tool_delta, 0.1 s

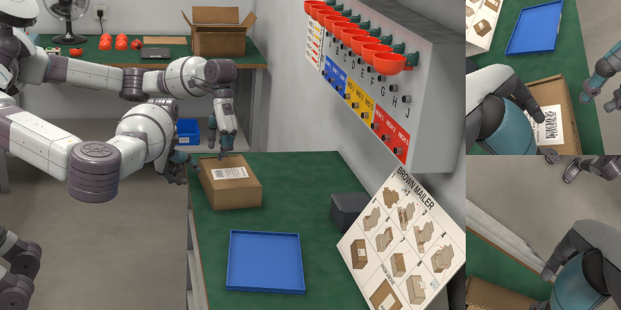R -102 864 1742, 69 64 34, -69 72 4, 21, tips 21 29 154, 23 86 155, 9 55 93. L -19 805 1816, -20 97 16, -50 -24 83, 25, tips 21 -28 153, 22 -92 155, 9 -54 93. Base. Camera 952, 2 41 91, 100 -4 0

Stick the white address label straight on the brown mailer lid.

R523474473499500500510t500494500i499506500m500500500 L483535476499499503506t500505500i499498499m500500500 B500500500
